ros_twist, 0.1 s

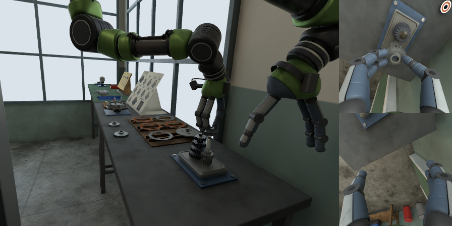R 637 -135 188, 0 0 -100, 100 0 0, 126, tips 0 -75 146, 12 74 147, -12 74 147. L 556 63 151, 0 0 -100, 76 65 0, 30, tips 0 23 145, 12 -25 147, -12 -25 147. Base. Camera 387 -473 319, 8 97 -24, 100 -7 6

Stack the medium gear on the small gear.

right_twist: {linear: {x: 0.000, y: 0.000, z: 0.000}, angular: {x: 0.00, y: 0.00, z: 0.00}}
right_gripper: {position: 0.126}
right_thumb: {thumb_x: 0.000, thumb_y: 0.000, thumb_z: 0.000}
right_index: {index_x: 0.000, index_y: 0.000, index_z: 0.000}
right_middle: {middle_x: 0.000, middle_y: 0.000, middle_z: 0.000}
left_twist: {linear: {x: 0.001, y: -0.002, z: -0.020}, angular: {x: 0.00, y: 0.00, z: 0.00}}
left_gripper: {position: 0.015}
left_thumb: {thumb_x: 0.000, thumb_y: -0.011, thumb_z: -0.015}
left_index: {index_x: 0.000, index_y: 0.015, index_z: -0.015}
left_middle: {middle_x: 0.000, middle_y: 0.000, middle_z: 0.000}
cmd_vel: {linear: {x: 0.000, y: 0.000}, angular: {z: 0.00}}
